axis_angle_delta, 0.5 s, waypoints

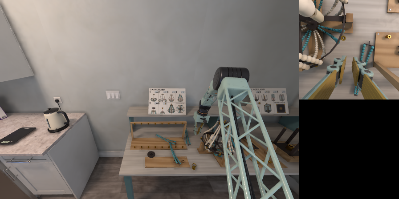R 891 -310 128, -1 1 -100, 11 99 1, 19. Base. Camera 72 209 907, 91 -1 -42, -1 -100 0

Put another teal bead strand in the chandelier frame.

position: -1.5 5.4 -6.7; rotation: 0.88 0.46 -0.14 9.8
base: 0.0 0.0 0.0
